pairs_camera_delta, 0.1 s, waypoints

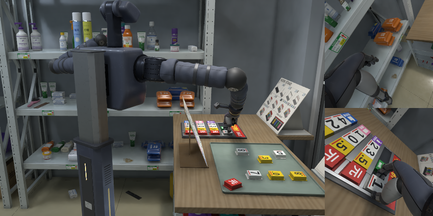R 365 129 1604, -1 96 26, 2 -26 96, 38, tips 14 20 124, 24 73 125, 6 74 125, -10 43 56, -22 42 51. L -288 -234 1819, 0 97 26, -58 21 -79, 96, tips 15 12 123, 21 -106 124, 4 -106 125, -12 -107 122, -28 -104 102. Base. Camera 571, 0 -97 -26

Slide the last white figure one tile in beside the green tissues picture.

R: position x=+1 y=+0 z=+3 rotation rx=-0.3 ry=+0.1 rz=+0.4 grip=-14 thumb thumb_x=+2 thumb_y=+28 thumb_z=-8 index index_x=-1 index_y=-15 index_z=-3 middle middle_x=-1 middle_y=-14 middle_z=-4 ring ring_x=+0 ring_y=+0 ring_z=+0 little little_x=+0 little_y=+0 little_z=+0 | L: position x=+1 y=+0 z=+1 | base forward=+0 left=+0 turn_left=+0.0
